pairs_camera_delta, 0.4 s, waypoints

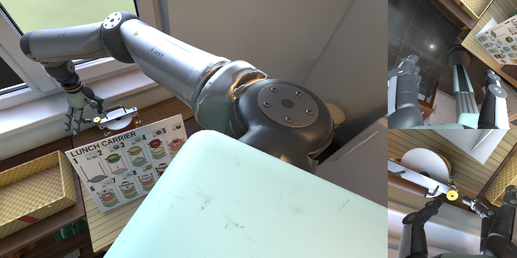R -408 -56 755, 0 57 82, -54 69 -48, 38, tips 0 -29 145, 23 99 132, 0 27 147, -23 100 131. L -433 186 209, 0 59 81, 50 -70 51, 126, tips 0 76 145, 23 -74 147, 0 -74 147, -23 -74 147. Base. Head -60 54. Camera 1597, 0 -58 -81

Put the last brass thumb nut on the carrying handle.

R: position x=+55 y=-47 z=-15 rotation rx=-0.4 ry=+0.4 rz=+0.4 grip=+1 thumb thumb_x=+0 thumb_y=+0 thumb_z=+0 index index_x=+0 index_y=+4 index_z=-3 middle middle_x=+0 middle_y=+0 middle_z=+0 ring ring_x=+0 ring_y=+2 ring_z=-2 | L: position x=+0 y=+1 z=+0 rotation rx=+0.1 ry=+0.0 rz=+0.0 | base forward=+0 left=+0 turn_left=+0.0
